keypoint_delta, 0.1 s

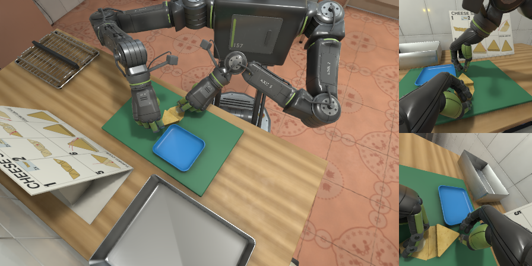R -156 582 334, 0 100 2, 21 2 -98, 6, tips 15 36 125, 24 57 125, 6 57 125, -10 40 66, -21 39 60. L -81 602 426, -58 79 18, 47 15 87, 2, tips 15 -38 123, 24 -55 124, 6 -55 124, -10 -41 61, -22 -40 55. Base. Camera 632, -3 89 45, 100 4 0

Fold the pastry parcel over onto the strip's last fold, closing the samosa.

R493504493497501492503500504t500500500i500500500m500500500l500500500 L500503500503502503498501496t500500500i500500501m500500500r500500500l500501501 B500500500
